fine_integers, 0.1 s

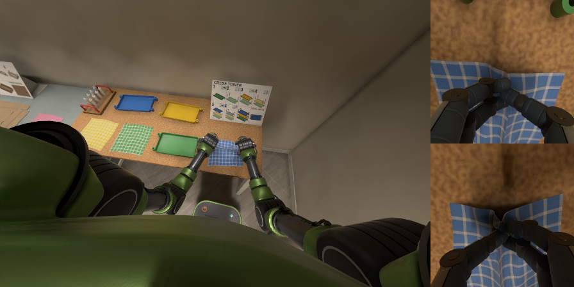R 538 -61 48, 0 0 -100, -99 -10 0, 0, tips 0 -2 143, 12 11 143, -12 6 146. L 520 132 49, 0 0 -100, 99 10 0, 0, tips 0 6 140, 12 2 141, -12 5 144. Base. Camera 96 15 962, 45 10 -89, 22 -97 0
53831,-6050,4774,23291,-21044,11,0,0,-184,14345,1152,1118,14259,-1151,588,14633,51955,13166,4891,21019,23319,-26,0,0,584,13990,1151,160,14119,-1151,541,14363,0,0,0

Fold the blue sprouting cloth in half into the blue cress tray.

53830,-6059,5703,23289,-21036,14,0,0,2505,12446,1151,-153,13675,-1151,-2045,13101,51931,13257,5720,21019,23335,-28,0,0,-1170,12978,1151,1275,13426,-1152,2364,13206,0,0,0
